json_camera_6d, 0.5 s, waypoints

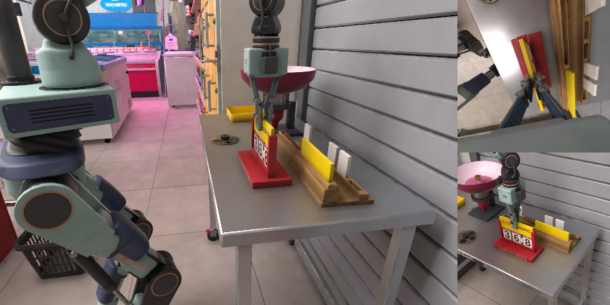R 90 -79 726, 1 93 37, 99 -7 13, 7. Base. Camera 1076, -1 -93 -37
{"arm": {"position": [0.090, -0.079, 0.726], "rotation": [-0.150, -0.368, 0.918, 0.989, -0.069, 0.135], "gripper": 0.007}, "base": [0.000, 0.000, 0.000]}

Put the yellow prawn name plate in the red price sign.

{"arm": {"position": [0.090, -0.079, 0.726], "rotation": [-0.150, -0.370, 0.917, 0.989, -0.068, 0.134], "gripper": 0.029}, "base": [0.000, 0.000, 0.000]}
